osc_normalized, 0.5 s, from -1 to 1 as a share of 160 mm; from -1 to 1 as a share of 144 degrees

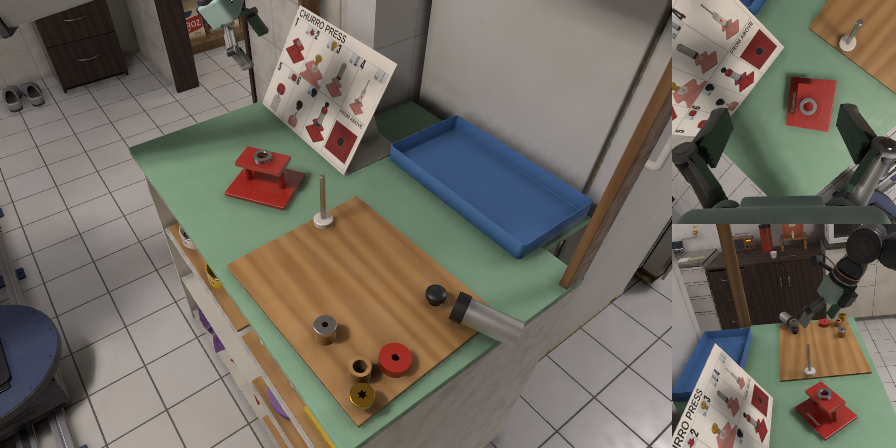R 846 -406 359, 45 -23 -86, -72 -66 -20, 96. Base. Camera 401 -1282 833, 42 57 -71, 81 -59 0

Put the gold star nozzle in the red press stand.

[0.000, 0.000, 0.000, 0.000, 0.000, 0.000, -1.00, -0.004, -0.695, -0.001]
